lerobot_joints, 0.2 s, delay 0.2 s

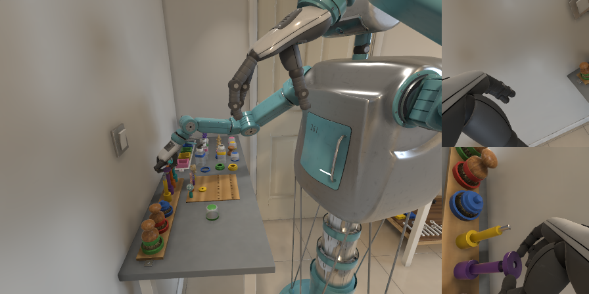R joints 42 33 -25 75 40 -61 -28, 615 -340 126, 19 -28 -94, 84 55 1, 19, tips 17 23 107, 17 69 108, 6 44 67. L joints 107 53 -56 121 86 -110 63, 396 231 492, 0 0 -100, -100 0 0, 96, tips 15 12 123, 21 -106 124, 4 -106 125. Torso joints 413. Base. Camera 550 569 570, -18 -91 -37, -98 22 -5
{"right_j1.pos": 42.2, "right_j2.pos": 33.0, "right_j3.pos": -24.9, "right_j4.pos": 75.2, "right_j5.pos": 39.7, "right_j6.pos": -60.7, "right_j7.pos": -27.5, "right_grip.pos": 20, "right_thumb_x.pos": 16.5, "right_thumb_y.pos": 22.7, "right_thumb_z.pos": 106.5, "right_index_x.pos": 16.9, "right_index_y.pos": 69.5, "right_index_z.pos": 107.5, "right_middle_x.pos": 6.5, "right_middle_y.pos": 44.4, "right_middle_z.pos": 67.2, "left_j1.pos": 107.4, "left_j2.pos": 53.1, "left_j3.pos": -56.5, "left_j4.pos": 121.0, "left_j5.pos": 85.6, "left_j6.pos": -109.5, "left_j7.pos": 63.1, "left_grip.pos": 100, "left_thumb_x.pos": 15.2, "left_thumb_y.pos": 12.0, "left_thumb_z.pos": 123.1, "left_index_x.pos": 21.2, "left_index_y.pos": -105.7, "left_index_z.pos": 124.2, "left_middle_x.pos": 4.1, "left_middle_y.pos": -106.2, "left_middle_z.pos": 125.3, "t1.pos": 412.6, "forward.pos": 0.0, "left.pos": 0.0, "turn_left.pos": 0.0}

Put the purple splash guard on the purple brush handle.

{"right_j1.pos": 41.6, "right_j2.pos": 32.5, "right_j3.pos": -25.1, "right_j4.pos": 73.8, "right_j5.pos": 39.5, "right_j6.pos": -59.0, "right_j7.pos": -28.1, "right_grip.pos": 18, "right_thumb_x.pos": 16.3, "right_thumb_y.pos": 23.5, "right_thumb_z.pos": 106.1, "right_index_x.pos": 17.3, "right_index_y.pos": 66.1, "right_index_z.pos": 106.6, "right_middle_x.pos": 6.5, "right_middle_y.pos": 44.2, "right_middle_z.pos": 66.5, "left_j1.pos": 107.4, "left_j2.pos": 53.1, "left_j3.pos": -56.5, "left_j4.pos": 121.0, "left_j5.pos": 85.6, "left_j6.pos": -109.5, "left_j7.pos": 63.1, "left_grip.pos": 100, "left_thumb_x.pos": 15.2, "left_thumb_y.pos": 12.0, "left_thumb_z.pos": 123.1, "left_index_x.pos": 21.2, "left_index_y.pos": -105.7, "left_index_z.pos": 124.2, "left_middle_x.pos": 4.1, "left_middle_y.pos": -106.2, "left_middle_z.pos": 125.3, "t1.pos": 412.6, "forward.pos": -0.1, "left.pos": 0.0, "turn_left.pos": 0.0}
